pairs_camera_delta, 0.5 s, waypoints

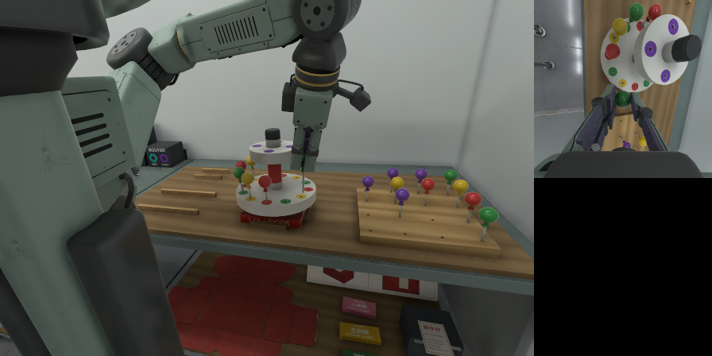R 70 -41 498, -2 70 72, 17 -70 69, 24. Base. Camera 335, -6 -92 -38

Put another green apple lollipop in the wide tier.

position x=-33 y=+12 z=+18 rotation rx=+0.6 ry=-1.1 rz=+0.5 grip=-3 | base forward=+0 left=+0 turn_left=+0.0
